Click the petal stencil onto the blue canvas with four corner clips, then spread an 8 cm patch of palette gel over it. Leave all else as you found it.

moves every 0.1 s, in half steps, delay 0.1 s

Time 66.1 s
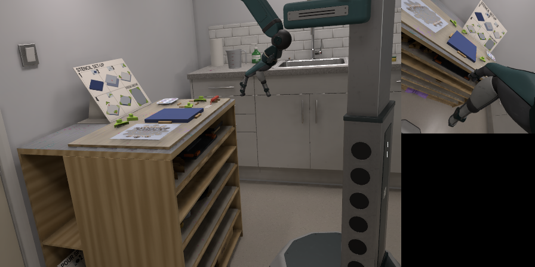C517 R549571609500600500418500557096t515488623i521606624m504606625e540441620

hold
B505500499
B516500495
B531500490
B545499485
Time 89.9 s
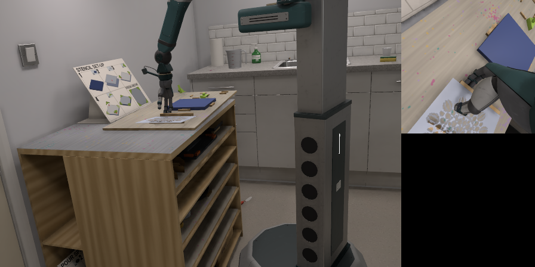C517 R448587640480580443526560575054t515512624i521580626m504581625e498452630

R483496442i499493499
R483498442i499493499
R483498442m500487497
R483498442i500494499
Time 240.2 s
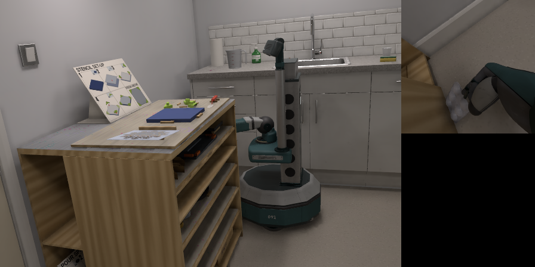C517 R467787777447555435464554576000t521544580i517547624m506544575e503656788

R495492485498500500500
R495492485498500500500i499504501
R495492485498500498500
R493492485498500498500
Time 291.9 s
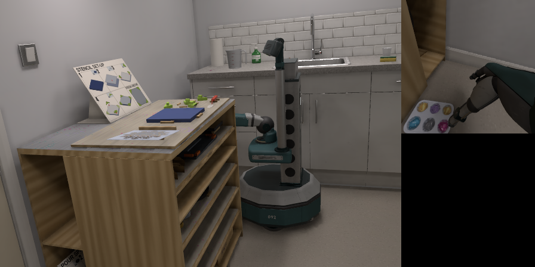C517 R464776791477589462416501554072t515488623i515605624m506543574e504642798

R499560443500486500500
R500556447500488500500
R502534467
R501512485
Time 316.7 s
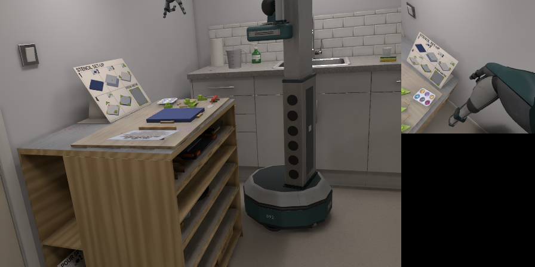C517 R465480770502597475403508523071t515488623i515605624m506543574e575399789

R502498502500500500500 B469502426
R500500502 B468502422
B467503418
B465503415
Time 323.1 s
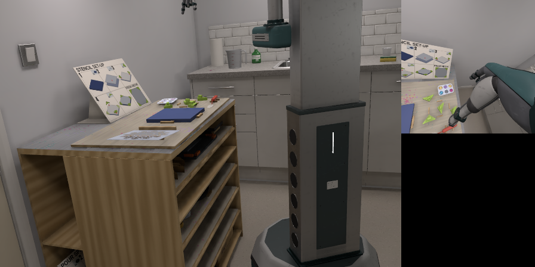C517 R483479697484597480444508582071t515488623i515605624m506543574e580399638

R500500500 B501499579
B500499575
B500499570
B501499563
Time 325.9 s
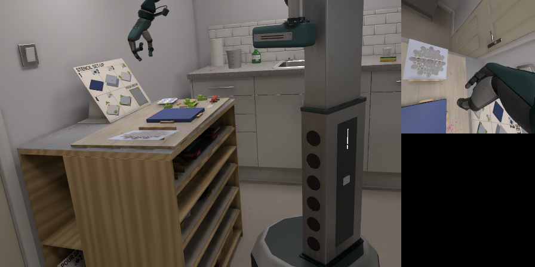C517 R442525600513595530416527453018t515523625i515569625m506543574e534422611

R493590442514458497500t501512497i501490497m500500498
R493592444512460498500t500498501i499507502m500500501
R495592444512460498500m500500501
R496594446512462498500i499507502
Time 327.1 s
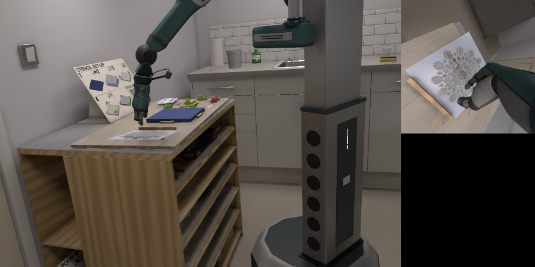C517 R437579572486584552473547416014t515526625i515567626m506544574e517467591

hold
hold
hold
R504516499500498500500
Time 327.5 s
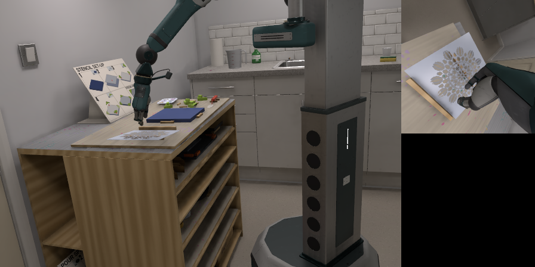C517 R438579571486584552472547416014t515526625i515567626m506544574e517467591

R508532499
R509540496
R507536497
R506522497
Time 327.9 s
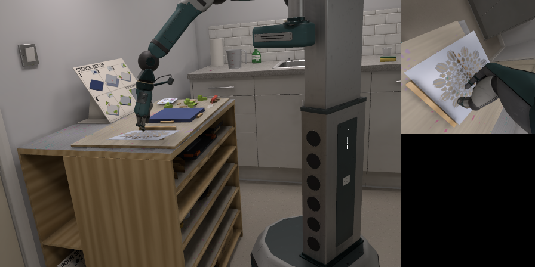C517 R439585571486584552473547416014t515526625i515567626m506544574e516471591

R504512499
hold
Ri500503501
Ri500505501
hold
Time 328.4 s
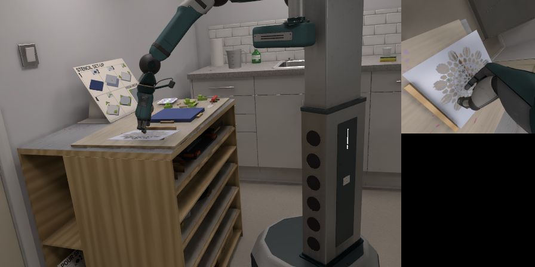C517 R439587570485584552473547416013t515526625i515564625m506544574e516473590

R502504502i500506501
R500504492i500507501
R501502484
Ri499509501
R501502494500500500500
Ri499510502
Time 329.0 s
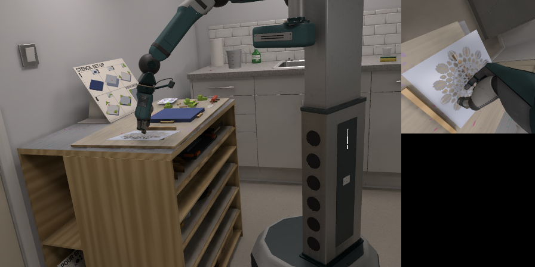C517 R439587568486585551473547416013t515526625i516564625m506544574e517473589

Ri499510502
Ri499511502
hold
Ri498511502
Ri498512502
R504506499
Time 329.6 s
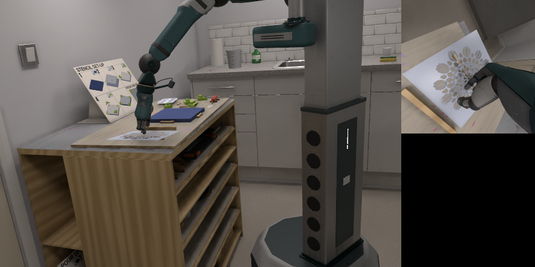C517 R439587568486585551473546416013t515526625i515565625m506544574e517473589

R517506495i498513501
R533506490500500498500
R544506487i499513501
R547506489500500498500
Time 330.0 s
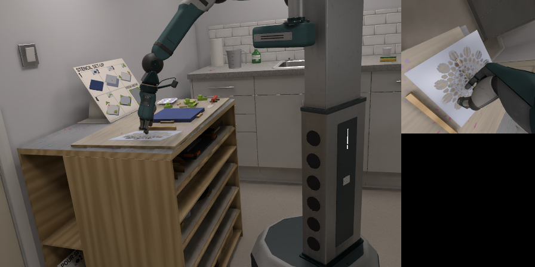C517 R443586567485585551473546415014t515526625i515567625m506544574e517470588

R547508489
R545506489500502498500
R531494494
R515478495i500510502
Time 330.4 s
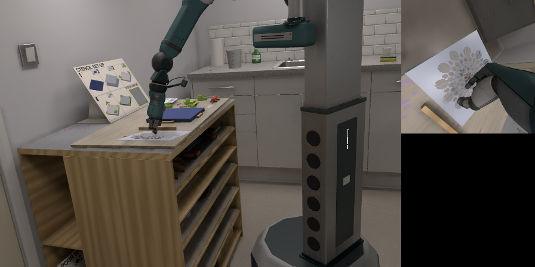C517 R452586564486586550472545415016t515526625i514570625m506544574e519463586

R502458479500500498500i500507501
R500444457i501495500
R495462434498500498500i501490499
R492490416497500496500i501491499
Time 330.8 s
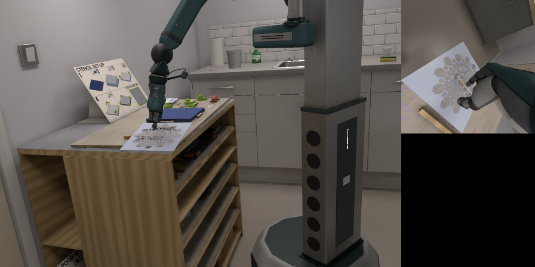C517 R453577558486586549473544415019t515526625i515576627m506544574e521457584

R489508409497502496500i500494499
R489510409496502499500
R491508410496502499500
R492506414496502499500
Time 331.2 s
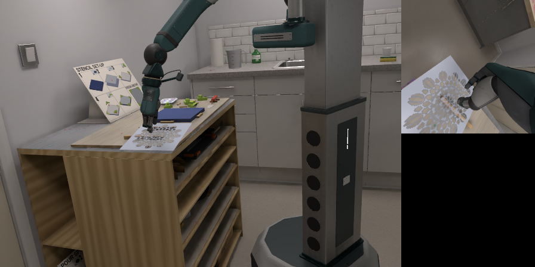C517 R450579539489588547473543414015t515526625i515568626m506544574e523467577

R494506446
R498504480
hold
hold
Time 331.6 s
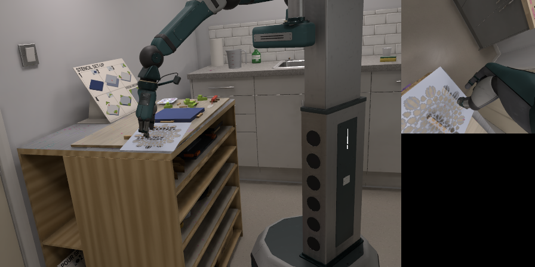C517 R449579530490588546472542414015t515526625i515568625m506544574e524477573

hold
hold
hold
hold
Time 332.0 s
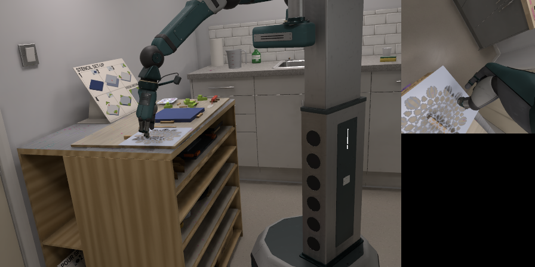C517 R449580530490588546472542413015t515526625i515568625m506544574e524477573

hold
hold
hold
hold
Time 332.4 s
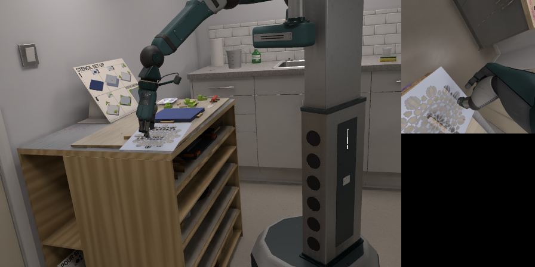C517 R449579530490588546472542413015t515526625i515568625m506544574e524477573

hold
hold
hold
hold
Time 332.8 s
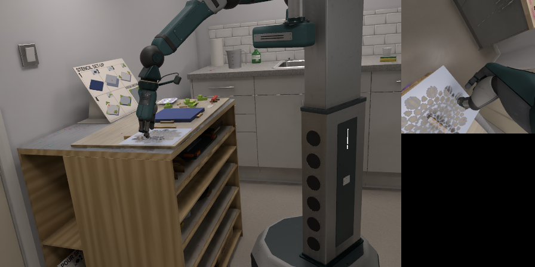C517 R449579530490588546472542413015t515526625i515568625m506544574e524477573

hold
hold
hold
hold
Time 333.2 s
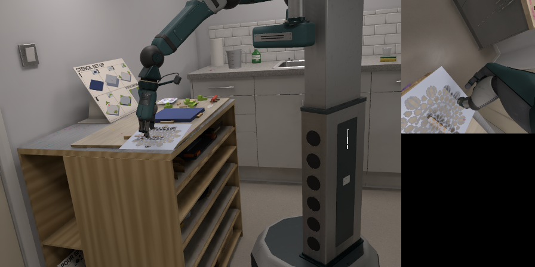C517 R449579530490588546472542413015t515526625i515568625m506544574e524477573

hold
hold
hold
hold
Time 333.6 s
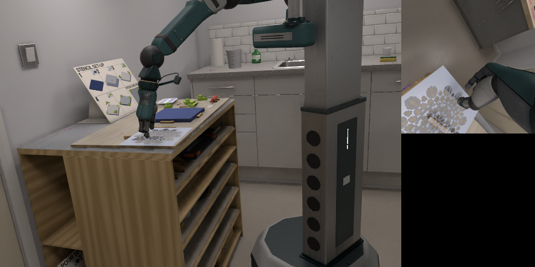C517 R449579530490588546472542413015t515526625i515568625m506544574e524477573

hold
hold
hold
hold
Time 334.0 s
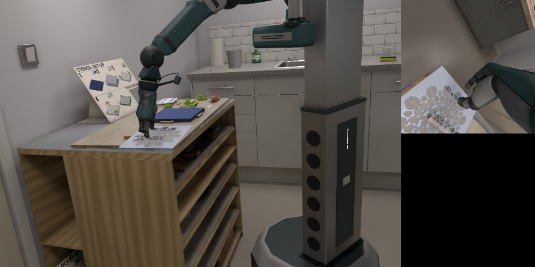C517 R449579530490588546472542413015t515526625i515568625m506544574e524477573

hold
hold
hold
hold
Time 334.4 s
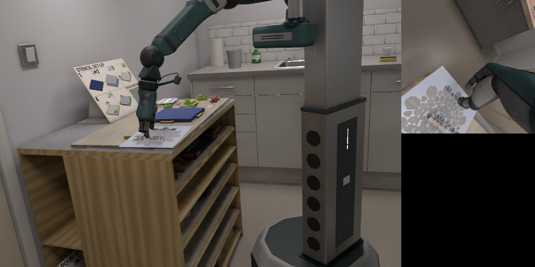C517 R449579530490588546472542413015t515526625i515568625m506544574e524477573

hold
R499506496t500495500i500504500
R497514494t500494500i500505500
R497520494t500492500i500508500
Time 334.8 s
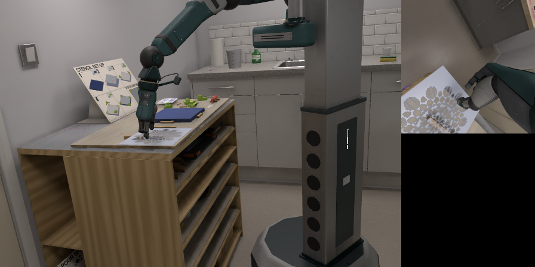C517 R449580530490588546472542413018t515524625i515570626m506544574e524477572

R497520496t500496500i500504500
R500526498t500496500i500504500
R500530500t500498500
R500532502
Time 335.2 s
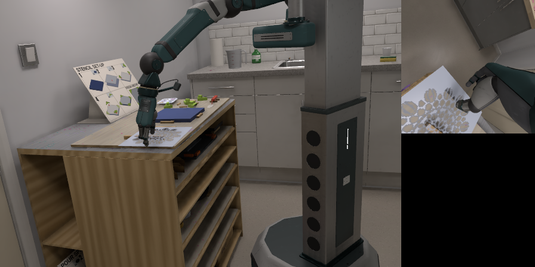C517 R449585529490588546473542413027t515518625i515576626m506544574e525484572

R500530502
R502520502
hold
hold
